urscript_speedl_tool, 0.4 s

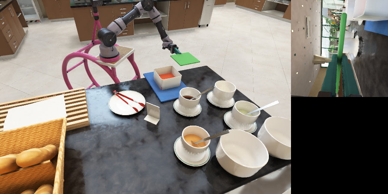R 296 634 1322, 34 0 -94, 0 100 0, 9. Camera 801, 0 65 76, 100 0 0

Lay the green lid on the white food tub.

speedl(in_tool([0.227, 0.008, 0.065, 0.00, 0.00, 0.00]), a=5)
rq_move(255)
